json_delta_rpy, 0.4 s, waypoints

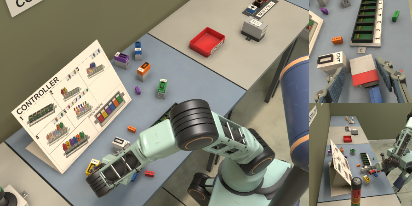R 399 59 72, 3 -71 -71, -100 -3 -1, 66. Base. Camera 101 604 1167, 23 -58 -79, -93 -37 0

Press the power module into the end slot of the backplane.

{"arm": {"position": {"x": -2.2, "y": 3.1, "z": -27.1}, "rotation": {"roll": 0.0, "pitch": 0.0, "yaw": 0.7}}}
